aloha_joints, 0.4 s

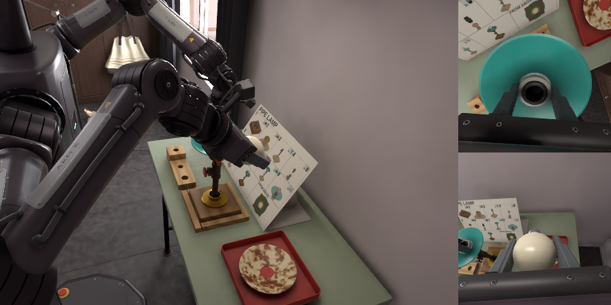R joints 153 91 -117 131 -73 0 -53, 484 -302 475, 74 20 -65, 18 -98 -10, 56. L joints 124 4 -130 85 -56 37 -42, 528 28 292, 0 0 -100, -52 -86 0, 51. Torso joints 778. Base. Camera 225 -786 846, 32 76 -57, 94 -34 7
[2.173, 0.076, -2.274, 1.481, -0.971, 0.649, -0.725, 0.46, 2.663, 1.591, -2.042, 2.290, -1.270, 0.001, -0.933, 0.51, 0.778, 0.000, 0.000, 0.000]

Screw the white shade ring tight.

[2.173, 0.075, -2.273, 1.480, -0.975, 0.650, -1.565, 0.41, 2.665, 1.589, -2.040, 2.289, -1.272, 0.003, -0.931, 0.46, 0.777, 0.000, 0.000, 0.000]
